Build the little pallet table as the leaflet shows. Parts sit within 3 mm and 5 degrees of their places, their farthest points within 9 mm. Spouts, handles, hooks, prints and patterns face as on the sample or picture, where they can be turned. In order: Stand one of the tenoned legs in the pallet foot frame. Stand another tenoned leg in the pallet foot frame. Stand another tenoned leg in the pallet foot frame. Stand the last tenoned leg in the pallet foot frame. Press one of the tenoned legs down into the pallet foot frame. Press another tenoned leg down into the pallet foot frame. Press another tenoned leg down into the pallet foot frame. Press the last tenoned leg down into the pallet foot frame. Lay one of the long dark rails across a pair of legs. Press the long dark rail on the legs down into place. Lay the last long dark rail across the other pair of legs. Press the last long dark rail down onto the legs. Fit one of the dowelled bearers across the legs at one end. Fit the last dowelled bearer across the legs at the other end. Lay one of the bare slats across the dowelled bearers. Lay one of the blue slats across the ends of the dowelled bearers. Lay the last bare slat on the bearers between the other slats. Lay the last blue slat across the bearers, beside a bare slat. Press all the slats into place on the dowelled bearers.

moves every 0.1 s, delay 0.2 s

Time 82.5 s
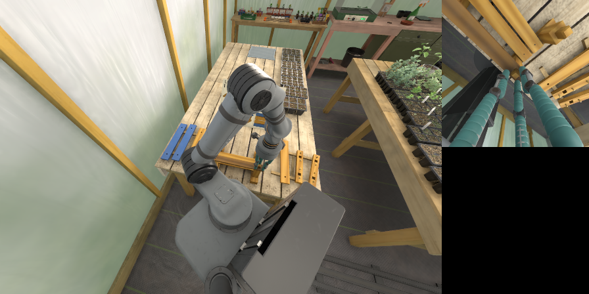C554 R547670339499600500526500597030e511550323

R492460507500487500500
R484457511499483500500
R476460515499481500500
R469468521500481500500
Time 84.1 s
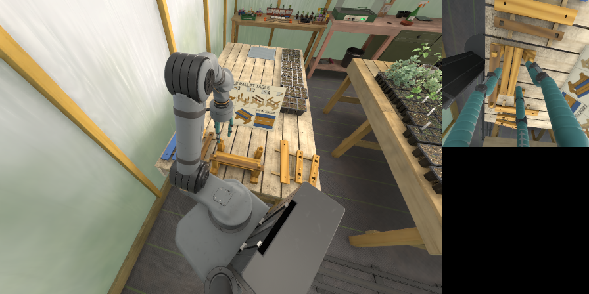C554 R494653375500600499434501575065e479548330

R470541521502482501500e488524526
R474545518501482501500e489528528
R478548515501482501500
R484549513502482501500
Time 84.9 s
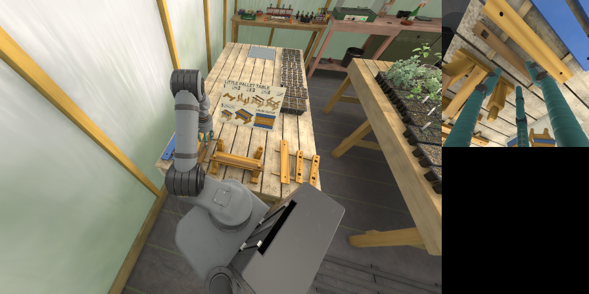C554 R474688389500600499406500534065e472568352

R501504500
R501500500501500500500
hold
R500500500
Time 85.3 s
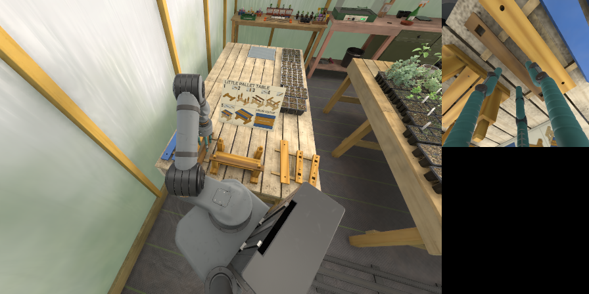C554 R473695389499600500404499527065e472572355

hold
hold
R501506499
R502512498
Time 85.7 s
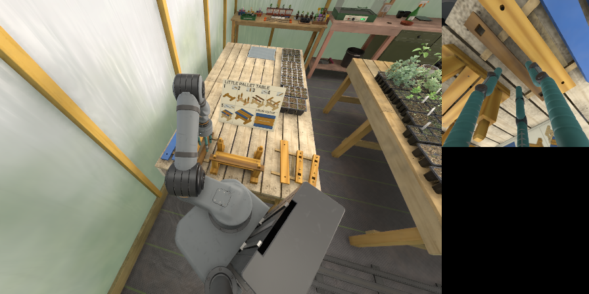C554 R473695389499600500404499527065e472572355

R502515499
R501514500
R500512500500500499500
R500510500500500499476
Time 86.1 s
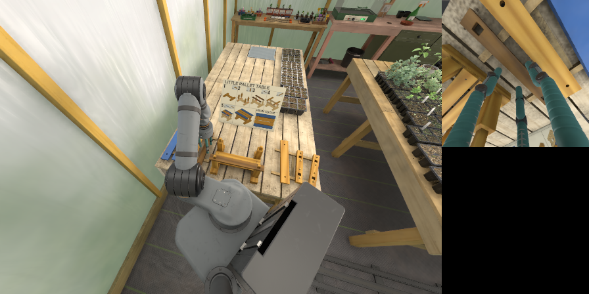C554 R474700389499600500404499527065e472576357

R499506500500500500500
R498503501
hold
hold
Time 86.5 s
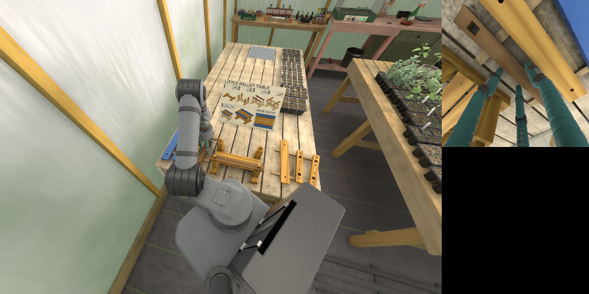C554 R473703389500600500404500527051e472578359

hold
hold
hold
R500493500
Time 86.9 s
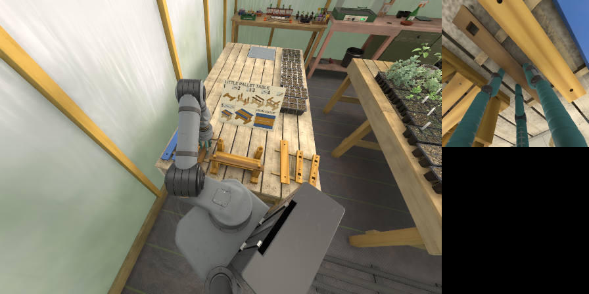C554 R473703389500600500404500527050e472578359

R500483500500501500500
R501470500500505500500
R503460499500511500500
R506457498499516500500
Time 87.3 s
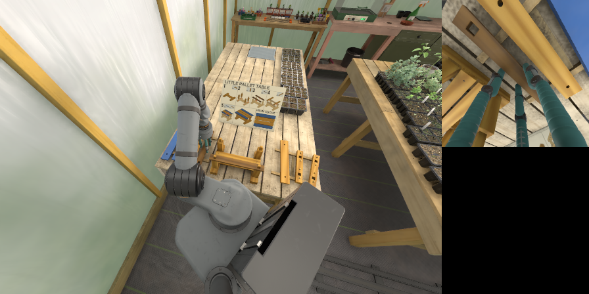C554 R473698389500600500404500529050e472575357

R509458497499518500500
R513460496499519500500
R516462496499519500500
R519465495499519500500
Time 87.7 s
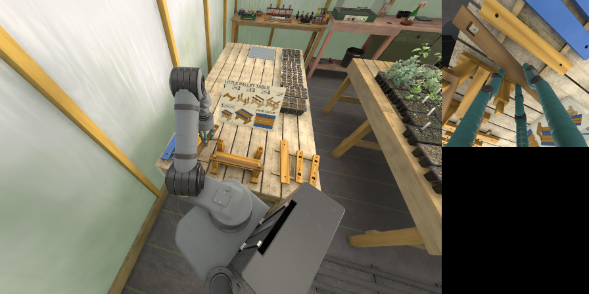C554 R477678388500600500415500553049e473561346

R522468495500519500500
R525472494500519500500
R528475493499519500500
R530479492499519500500
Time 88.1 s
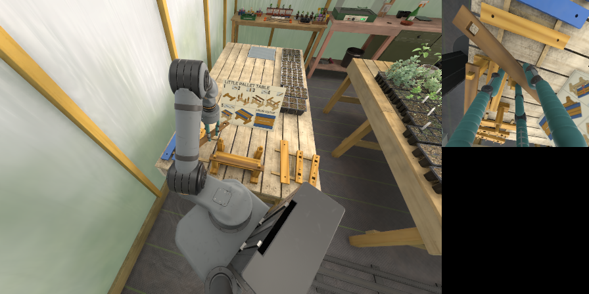C554 R486663386500600501434499575049e478554339

R531482493499518499500
R532486492500518499500
R533490492500519500500
R533494491500519500500
